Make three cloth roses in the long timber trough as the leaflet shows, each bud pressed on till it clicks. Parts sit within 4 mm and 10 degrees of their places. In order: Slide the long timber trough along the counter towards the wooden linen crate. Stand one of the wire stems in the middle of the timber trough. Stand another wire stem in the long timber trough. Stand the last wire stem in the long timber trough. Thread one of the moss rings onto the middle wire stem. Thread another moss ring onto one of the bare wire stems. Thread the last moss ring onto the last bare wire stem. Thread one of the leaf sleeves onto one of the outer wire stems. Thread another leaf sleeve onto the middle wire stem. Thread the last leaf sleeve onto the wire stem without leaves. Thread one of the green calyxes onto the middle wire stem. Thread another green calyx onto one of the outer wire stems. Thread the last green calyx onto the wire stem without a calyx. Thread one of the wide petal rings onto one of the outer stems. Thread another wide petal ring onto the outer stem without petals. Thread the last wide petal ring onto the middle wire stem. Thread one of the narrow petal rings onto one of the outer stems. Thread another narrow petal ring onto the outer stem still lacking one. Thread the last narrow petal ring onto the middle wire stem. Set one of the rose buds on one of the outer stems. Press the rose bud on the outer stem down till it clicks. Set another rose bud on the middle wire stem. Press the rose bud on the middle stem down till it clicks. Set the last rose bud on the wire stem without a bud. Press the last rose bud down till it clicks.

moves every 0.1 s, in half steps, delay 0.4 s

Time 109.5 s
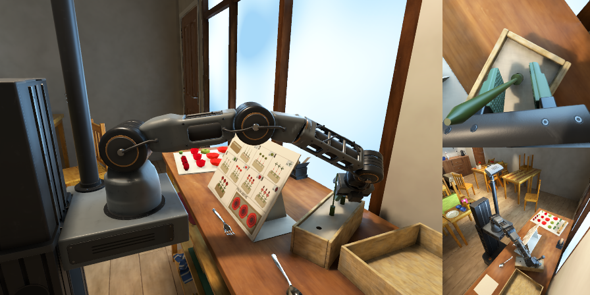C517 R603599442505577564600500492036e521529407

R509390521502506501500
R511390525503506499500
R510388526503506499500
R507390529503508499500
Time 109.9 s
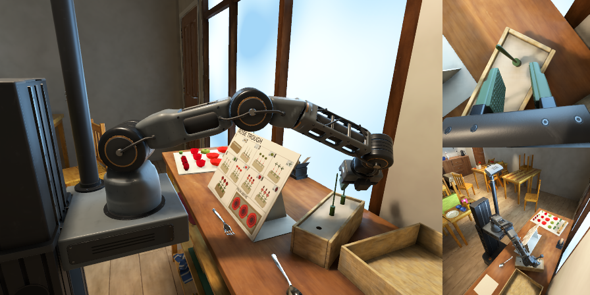C517 R604582438507576564599500489036e518519406

R502392533503508499500
R495398543503506499500
R486404554504508500500
R470420566504508500500
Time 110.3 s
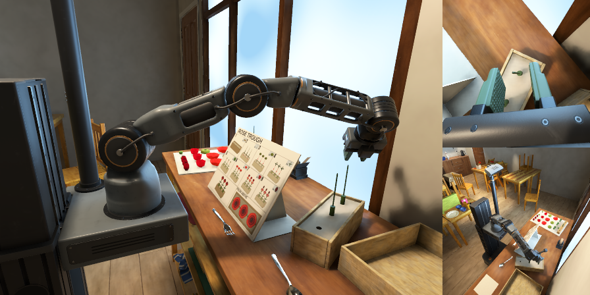C517 R606562443510575565599500485036e516514408

R454440578503508499500
R442468584503508499500
R433492584503508499500
R422516574503508499500
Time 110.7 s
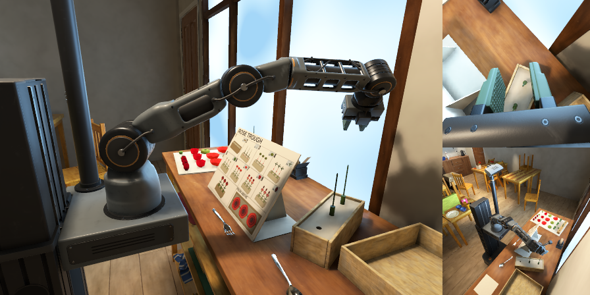C517 R604538453515574566598500478036e511505413

R414534560503508499500
R413550541502508501500
R418558523500506500500
R437552511500504500500
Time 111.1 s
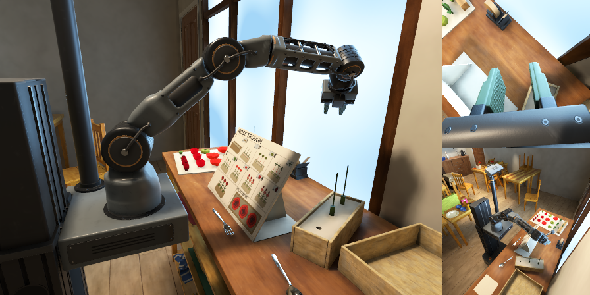C517 R592533470519572567596500473036e497489419

R457538503
R478522499502502501500
hold
hold
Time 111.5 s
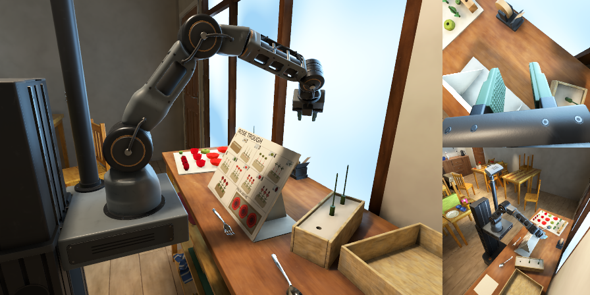C517 R575543478523571567595500468036e485480419

hold
hold
B494500500
B483500500
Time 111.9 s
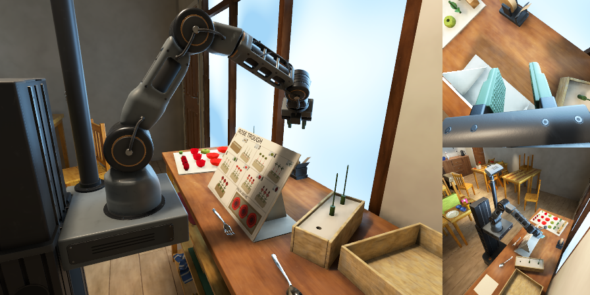C517 R571546478524570567594500466036e484479419

B469500501
B458500502
B448500502
B441500502
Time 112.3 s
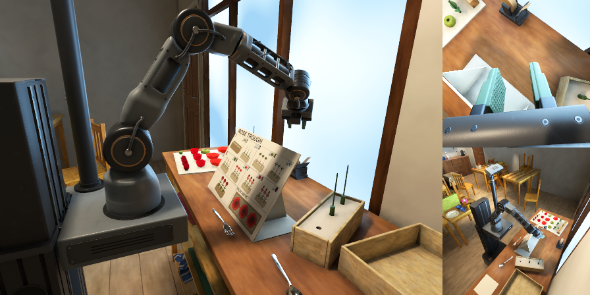C517 R569547477523571567594501466036e481479418

B436500502
B433500502
B432500502
B435500502
